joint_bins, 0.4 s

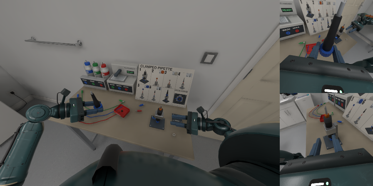R joints -40 46 16 116 -65 42 -81, 345 -281 121, 59 71 -38, 77 -63 1, 36. L joints 16 29 -10 111 85 -72 132, 455 104 227, 26 -88 -39, -96 -28 -1, 40. Torso joints 486. Base. Camera 110 -21 600, 71 -18 -68, -25 -97 0

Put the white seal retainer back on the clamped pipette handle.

97 151 125 133 87 109 158 84 128 128 128 128 128 128 128 3 128 128 128 128
